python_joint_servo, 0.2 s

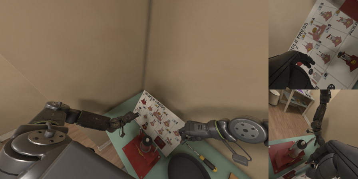R joints -49 131 31 133 125 -24 -47, 346 -125 362, 0 -2 -100, -1 100 -2, 10, tips 12 28 104, 20 50 106, 4 50 105, -9 36 47, -18 35 43. L joints 34 59 -90 110 -46 -37 91, 441 181 146, 50 -2 -87, -71 57 -42, 69, tips 13 2 105, 20 -80 106, 5 -80 105, -8 -34 55, -18 -33 50. Torso joints 927. Base. Camera 128 34 800, 65 29 -70, 41 -91 0
right.servo_j([-0.852, 2.287, 0.543, 2.327, 2.184, -0.412, -0.818])
right.gripper.move(0.010)
right.move_thumb(0.012, 0.028, 0.104)
right.move_index(0.020, 0.050, 0.106)
right.move_middle(0.004, 0.050, 0.105)
right.move_ring(-0.009, 0.036, 0.047)
right.move_little(-0.018, 0.035, 0.043)
left.servo_j([0.593, 1.024, -1.570, 1.913, -0.811, -0.649, 1.586])
left.gripper.move(0.069)
left.move_thumb(0.013, 0.002, 0.105)
left.move_index(0.020, -0.080, 0.106)
left.move_middle(0.005, -0.080, 0.105)
left.move_ring(-0.008, -0.034, 0.055)
left.move_little(-0.018, -0.033, 0.050)
torso.move(0.927)
base.move(0.000, 0.000, 0.000)

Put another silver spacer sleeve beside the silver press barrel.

right.servo_j([-0.854, 2.460, 0.703, 2.380, 2.226, -0.375, -0.719])
right.gripper.move(0.000)
right.move_thumb(0.013, 0.043, 0.099)
right.move_index(0.018, 0.041, 0.102)
right.move_middle(0.004, 0.043, 0.102)
right.move_little(-0.018, 0.035, 0.042)
left.move_middle(0.005, -0.081, 0.105)
left.move_little(-0.018, -0.033, 0.049)
